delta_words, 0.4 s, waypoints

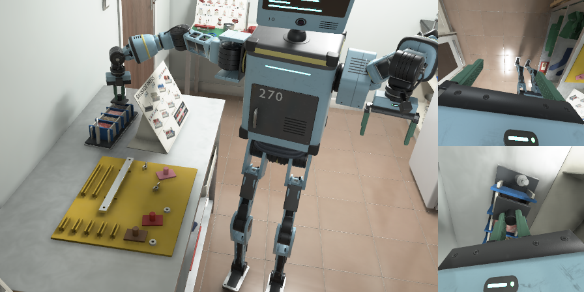R -408 996 1953, 0 100 2, 95 -1 30, 20. L 514 624 1090, 0 100 0, -95 0 33, 110. Base. Camera 1130, 4 54 84, 100 -7 0

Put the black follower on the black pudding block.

R down 5 near 1 tipaway 5 tipleft 3 close 20 L right 0 B500500500
